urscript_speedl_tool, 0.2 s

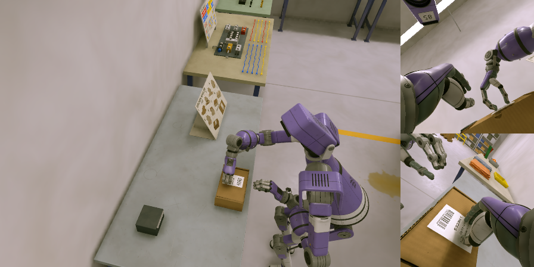R 194 1327 975, -1 100 0, -25 -1 -97, 35, tips 12 22 124, 21 71 125, 4 73 126, -13 72 121. L 327 1278 889, -93 26 24, 25 97 -7, 20, tips 16 -29 125, 21 -64 125, 4 -64 125, -12 -64 121. Base. Camera 2202, 1 71 71, 100 -2 0

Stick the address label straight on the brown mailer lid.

speedl(in_tool([0.069, 0.000, -0.002, 0.00, 0.00, 0.00]), a=5) # right
rq_move(156) # right
set_thumb([0.006, -0.006, 0.003]) # right
set_index([0.000, 0.000, 0.000]) # right
set_middle([0.000, 0.000, 0.000]) # right
set_ring([0.000, 0.000, 0.000]) # right
speedl(in_tool([-0.074, -0.022, -0.028, 0.00, 0.00, 0.00]), a=5) # left
rq_move(201) # left
set_thumb([0.000, 0.000, 0.000]) # left
set_index([0.000, 0.000, 0.000]) # left
set_middle([0.000, 0.000, 0.000]) # left
set_ring([0.000, 0.000, 0.000]) # left
set_base([0.000, 0.000, 0.00])
